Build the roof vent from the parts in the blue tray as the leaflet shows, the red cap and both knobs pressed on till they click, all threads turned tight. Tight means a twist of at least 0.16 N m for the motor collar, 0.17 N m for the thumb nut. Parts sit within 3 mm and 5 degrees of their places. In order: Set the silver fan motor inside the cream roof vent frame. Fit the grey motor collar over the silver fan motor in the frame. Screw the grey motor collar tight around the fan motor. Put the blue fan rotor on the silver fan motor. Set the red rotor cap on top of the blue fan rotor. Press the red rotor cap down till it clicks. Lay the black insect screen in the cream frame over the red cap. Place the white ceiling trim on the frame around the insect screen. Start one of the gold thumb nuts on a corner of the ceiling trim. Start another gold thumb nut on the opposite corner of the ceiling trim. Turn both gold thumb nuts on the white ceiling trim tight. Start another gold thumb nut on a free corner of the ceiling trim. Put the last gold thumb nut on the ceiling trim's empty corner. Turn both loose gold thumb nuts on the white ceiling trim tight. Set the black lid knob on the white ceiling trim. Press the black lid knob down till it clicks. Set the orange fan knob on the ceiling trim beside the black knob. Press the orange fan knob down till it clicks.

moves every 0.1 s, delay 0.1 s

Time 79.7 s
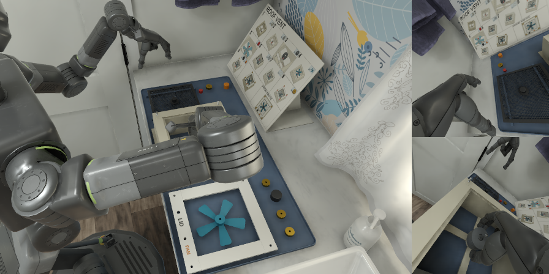C547 R492693427500600500473500596056t515511624i524582625m507583625r490540566l478539559e509609337 L453668504500600500420500440096t515512623i524395624m506394625r490460566l478461560e380675482

R501499498501469500500
R501499499501462500500
R500499500500453499500e498525526
R499499500500445500500
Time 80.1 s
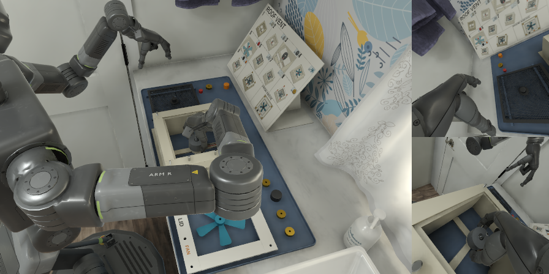C547 R492693427500600500431500573056t515511624i524582625m507583625r490540566l478539559e510625339 L454668503500600500420500440096t515512623i524395624m506394625r490460566l478461560e380675482

R499499500500442500500e491512551
R499499500500440500500
R499499500500440499500e482501557
R499499499500444499500
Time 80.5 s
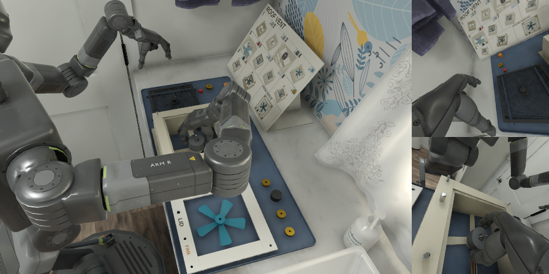C547 R492694427499600500400499500056t515511624i524582625m507583625r490540566l478539559e505629360 L454668504500600500420500440096t515512623i524395624m506394625r490460566l478461560e380675482

R500498499500452499500
R500499499499465499500e485497530
R500499499499481499500
hold
